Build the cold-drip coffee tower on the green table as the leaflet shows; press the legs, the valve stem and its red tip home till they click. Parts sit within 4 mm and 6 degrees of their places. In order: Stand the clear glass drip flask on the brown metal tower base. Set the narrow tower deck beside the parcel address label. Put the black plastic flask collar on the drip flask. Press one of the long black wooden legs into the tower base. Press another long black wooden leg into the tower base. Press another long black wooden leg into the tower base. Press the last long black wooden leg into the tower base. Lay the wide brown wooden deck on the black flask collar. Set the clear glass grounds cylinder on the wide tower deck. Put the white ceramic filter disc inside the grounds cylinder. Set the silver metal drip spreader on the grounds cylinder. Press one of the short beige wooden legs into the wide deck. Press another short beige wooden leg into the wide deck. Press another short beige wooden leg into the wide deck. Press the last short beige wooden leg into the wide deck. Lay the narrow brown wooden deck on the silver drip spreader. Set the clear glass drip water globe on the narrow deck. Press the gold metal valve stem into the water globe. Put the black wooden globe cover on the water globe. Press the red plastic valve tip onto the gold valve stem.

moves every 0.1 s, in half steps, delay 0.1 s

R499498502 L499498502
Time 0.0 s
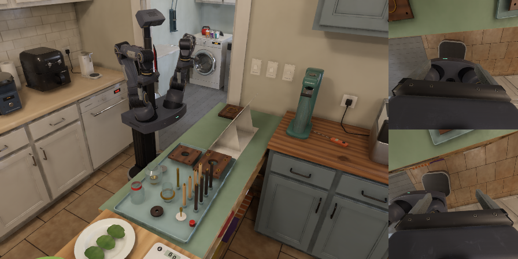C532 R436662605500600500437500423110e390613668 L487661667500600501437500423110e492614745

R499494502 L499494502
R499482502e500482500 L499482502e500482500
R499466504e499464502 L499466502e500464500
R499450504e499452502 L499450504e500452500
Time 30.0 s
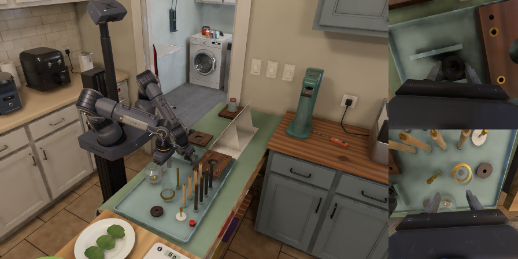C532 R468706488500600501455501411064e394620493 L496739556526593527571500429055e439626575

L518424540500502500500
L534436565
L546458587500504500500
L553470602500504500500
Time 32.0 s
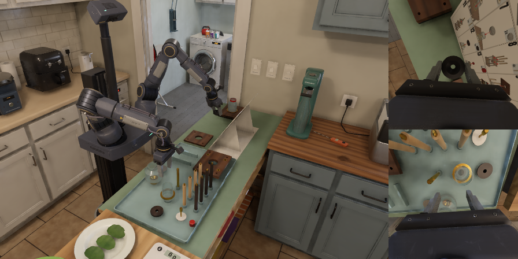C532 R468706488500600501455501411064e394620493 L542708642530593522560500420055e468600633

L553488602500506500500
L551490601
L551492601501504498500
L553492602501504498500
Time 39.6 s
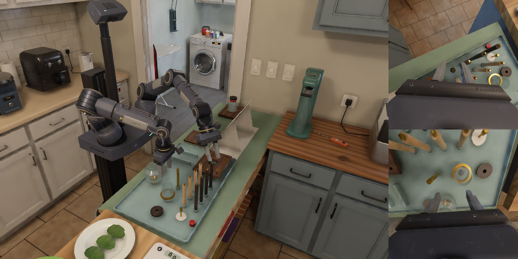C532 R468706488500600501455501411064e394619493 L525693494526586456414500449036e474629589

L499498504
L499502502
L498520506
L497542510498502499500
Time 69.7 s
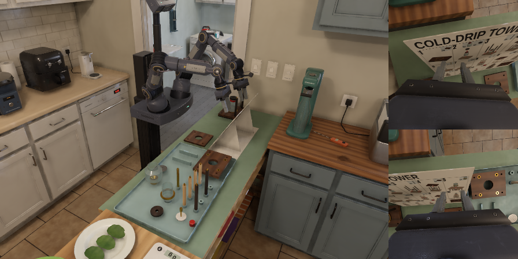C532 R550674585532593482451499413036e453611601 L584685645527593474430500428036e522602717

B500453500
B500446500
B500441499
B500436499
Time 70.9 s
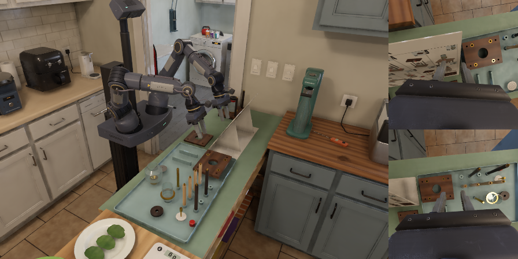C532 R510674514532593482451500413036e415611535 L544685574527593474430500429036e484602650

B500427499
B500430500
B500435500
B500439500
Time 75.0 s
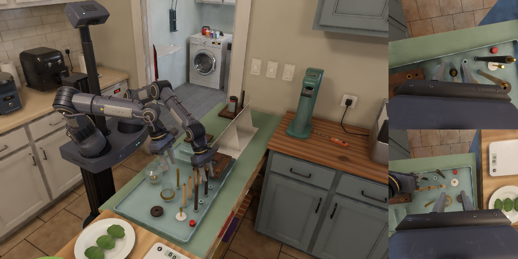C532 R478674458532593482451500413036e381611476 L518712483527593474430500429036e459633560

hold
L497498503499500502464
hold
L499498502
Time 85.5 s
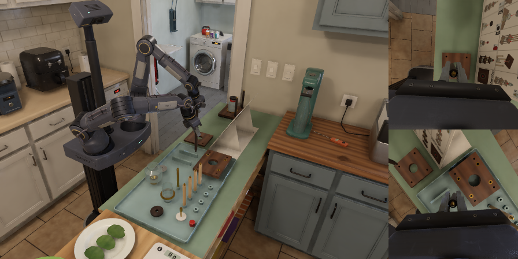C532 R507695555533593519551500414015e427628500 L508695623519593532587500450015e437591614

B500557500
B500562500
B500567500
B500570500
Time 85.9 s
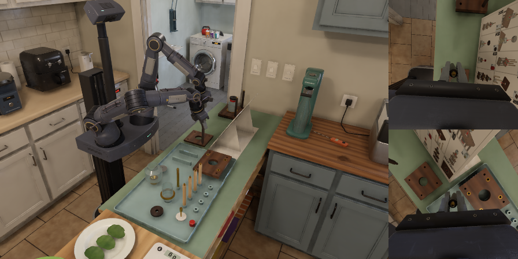C532 R519695576532593519551500414015e438628519 L520695644519593532587500450015e448591633

B500573500
B500576499
B500574500
B500571500
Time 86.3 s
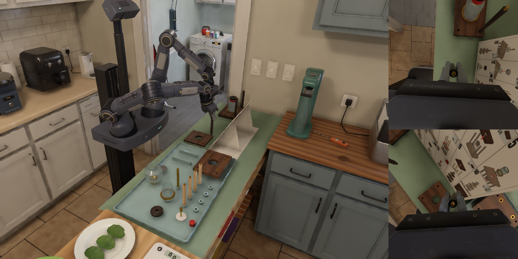C532 R534695601532593519551500414015e452628545 L535695670519593532587500450015e463591659

B500568500
B500564500
B500558500
B500553500
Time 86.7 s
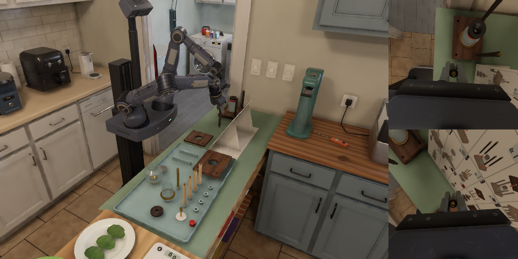C532 R548695626532593519551500414015e466628569 L549695695519593532587500450015e477591683

B500544500
B500535500
B501526500
B501517500
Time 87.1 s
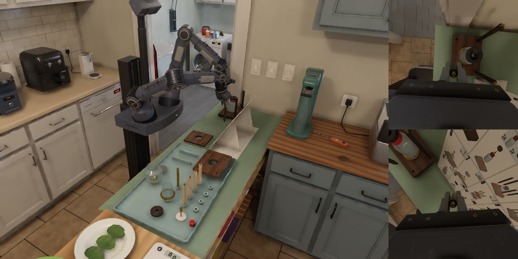C532 R556695641532593519551500414015e475628585 L558695710519593532587500450015e486591699

hold
hold
hold
L511504520 B500500500
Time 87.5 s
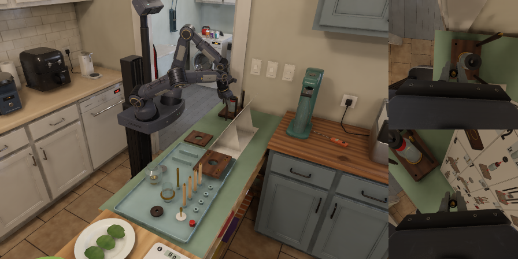C532 R559695646532593519551500414015e478628589 L561695714519593532587500450015e489591703

L531514544
L550522568
L559526579
L555524573
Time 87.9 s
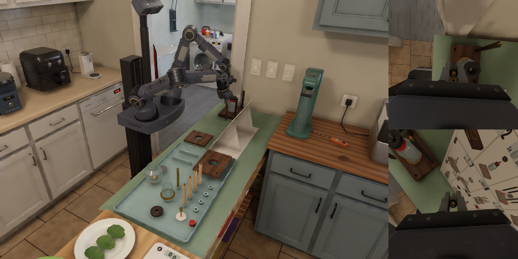C532 R559695646532593519551500414015e478628589 L565697720519593532587500450015e495593704

L540518557
L521508529
hold
hold
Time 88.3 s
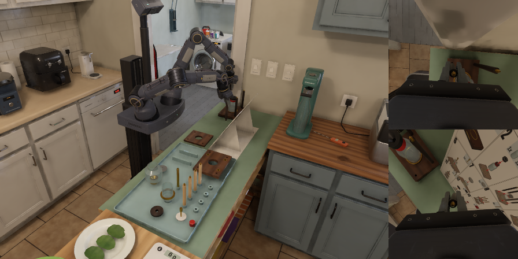C532 R559695646532593519551500414015e478628589 L576702734518593532587500450015e505597706

L496496499
hold
hold
L498510501500498500500
L498522501502498501500
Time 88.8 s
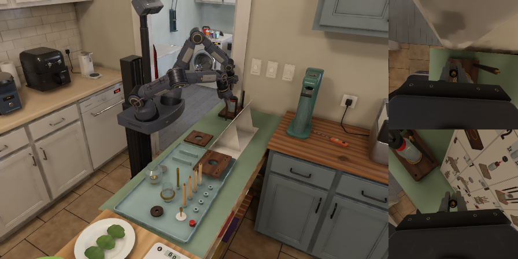C532 R559695646532593519551500414015e478628589 L576702734519593532587500450015e505597706

L498526501
L498522501
L496518499
L496514499
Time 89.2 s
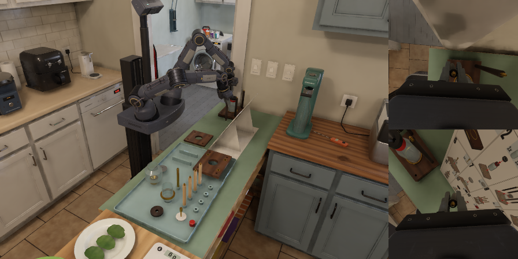C532 R559695646532593519551500414015e478628589 L576707734518593533587501451015e508599703

L498508499
hold
hold
hold
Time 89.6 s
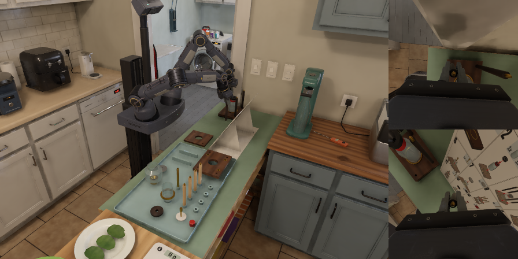C532 R559695646532593519551500414015e478628589 L576709734518593533587500451015e510600703

L496506499
L496514501
L498516501
L499514504
L499516504
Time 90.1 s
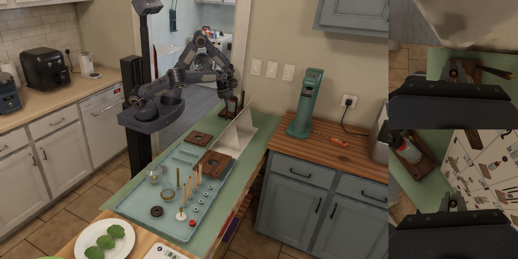C532 R559695646532593519551500414015e478628589 L576711734518593533587500451015e511601702

L499514504
L498506501
L496496499
L496494499
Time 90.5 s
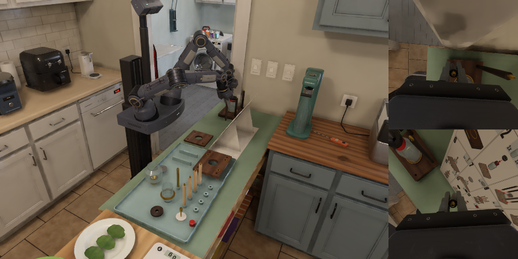C532 R559695646532593519551500414015e478628589 L576711734518593533587500451015e511601702

hold
hold
hold
L496498499
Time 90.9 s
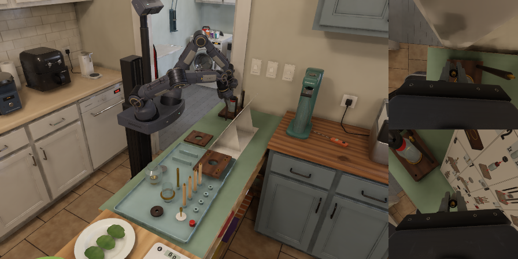C532 R559695646532593519551500414015e478628589 L576711734518593533587500451015e510601702

hold
hold
hold
L496498499500500500516
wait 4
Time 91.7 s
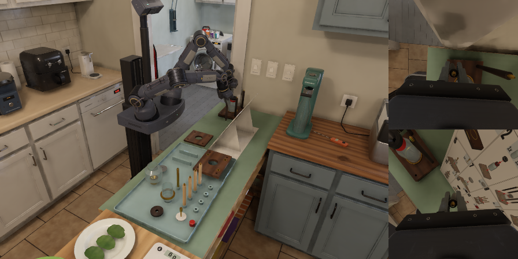C532 R559695646532593519551500414015e478628589 L576711734518593533587500451017e510601702

hold
L498496499
L498478499
L498456501
L498436501
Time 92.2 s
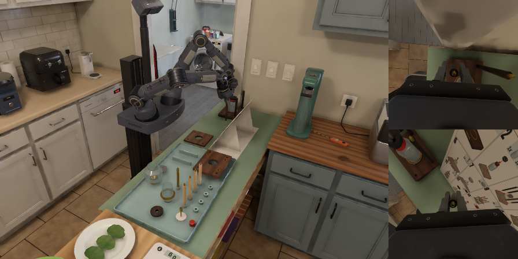C532 R559695646532593519551500414015e478628589 L576710734518593533587500451031e510600702

L498428499
L501420498500502500500
L499420496499508502540
L503442490498518501540
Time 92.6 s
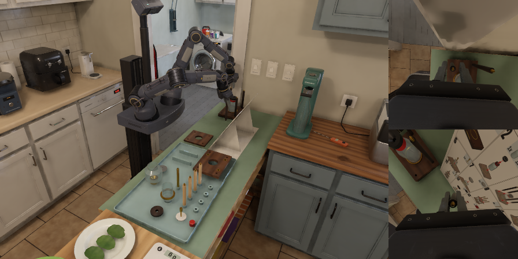C532 R559695646532593519551500414015e478628589 L576696734518593533587500450031e501595707

R498498501 L504476487498530501540
R498500516 L507500481497538503540
R497504534 L507506481497540503540
R495508563 L509504482495540503535
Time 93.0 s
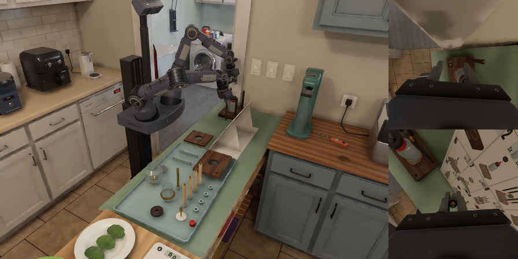C532 R559695647532593519551500414015e478628590 L577689731522594527576501435059e497593714

R495510588 L509504482495540503500
R495510602 L509504482497540503500
R494512604e531510567 L507504483497540503500
R494512604501500498500e531514569 L507504483497540503500
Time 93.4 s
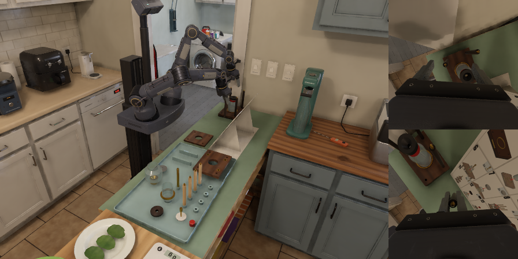C532 R559698663532593519551500414015e483628600 L580690728526595517554500416094e497593719

R494514606 L509504484499540504500
R496512607 L511504484499540504500
R495512602 L509504484499540504500
R495510586 L509504484499540504500
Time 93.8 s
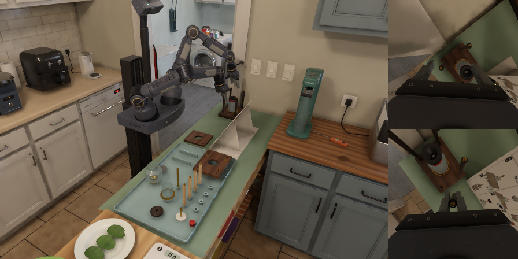C532 R558701684532593519551500414015e489630615 L582692725527596509529500404094e499594722

R496506561 L508504486499540504500
R497502532 L510504486499540504500
L510504486499540504500
L511502489501540504500
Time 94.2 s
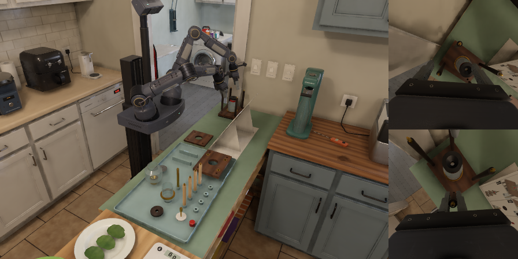C532 R558703699532593519551500414015e491633627 L584693722525597500500500400094e502596724

L511502491501540504500
L511504491501540504500
L511506491501538502500
L508504492501534502500
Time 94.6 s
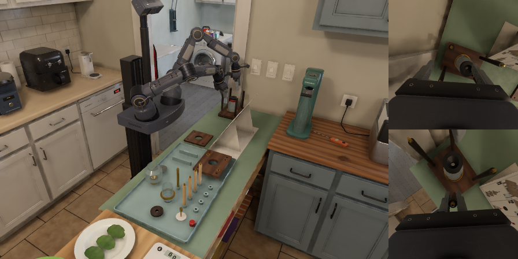C532 R558703699532593519551500414015e491633627 L587694720521598493472499404094e506598724

L505502495501526502500
L503498497502514501500
hold
hold
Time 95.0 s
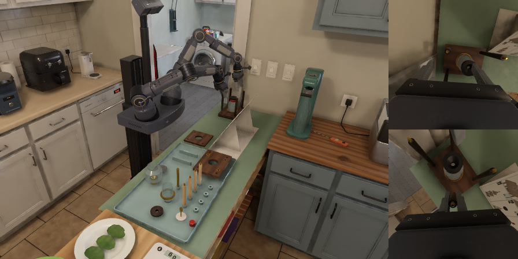C532 R558703699532593519551500414015e491633627 L589695719517598491455499411094e509600725

L496498499500500500500
hold
R498506499
R498518499502502499500
R496524499
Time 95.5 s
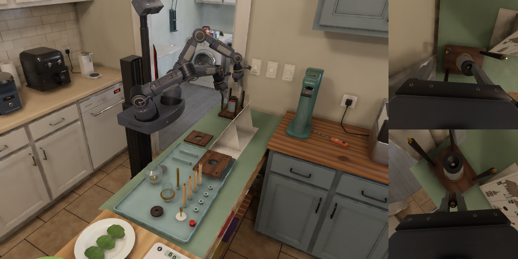C532 R558703699532593519551500414015e491633627 L589695718517598491454500411094e509600725

R497522497
R498518499
R498516499
hold
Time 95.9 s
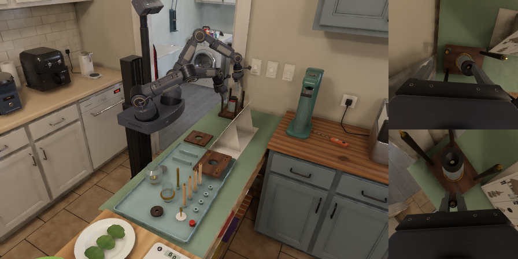C532 R558708699533592520550500413015e492634627 L589695718517598491454500411094e509600725

R496502499
hold
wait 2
R496508499e505512497
R496516501
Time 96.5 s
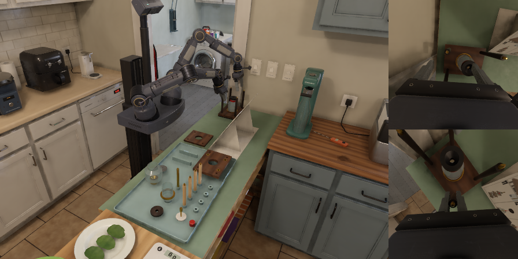C532 R558709698533592519550500413015e492635627 L589695718517598491454500411094e509600725

R498520501
R499514502
R499516502
hold
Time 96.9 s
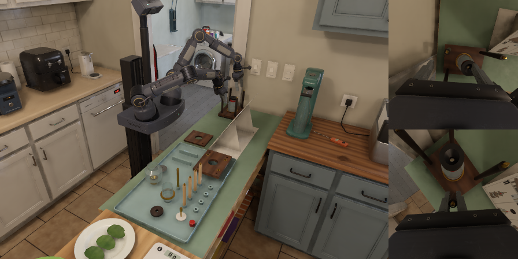C532 R558711699533592519550500413015e493636627 L589695718518598491454500411094e509600725

R496504499
R492496498
R492494498
hold
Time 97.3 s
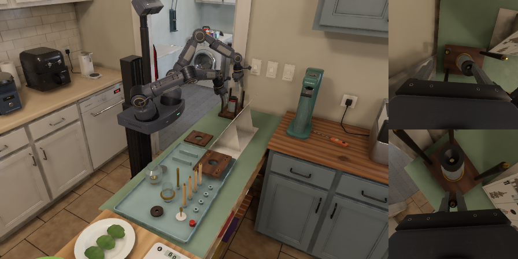C532 R558711699533592519550500413015e493636627 L589695718517598491454500411094e509600725

hold
R496498499
hold
hold
